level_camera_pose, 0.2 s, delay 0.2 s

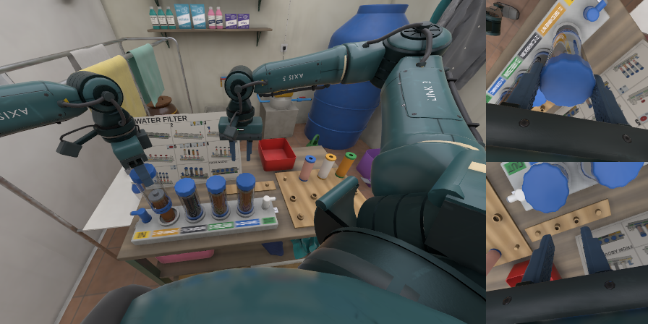R -6 319 380, 0 100 0, -100 0 1, 34. L -259 308 296, 0 100 0, -61 0 79, 57. Base. Head -35 42. Camera 561, 0 67 74, 100 0 0
R498580345500600500400500501034 L435577324500600500439500579057 B500500500 E500500

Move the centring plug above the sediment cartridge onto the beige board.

R493580343 L435555323500600500439500579047
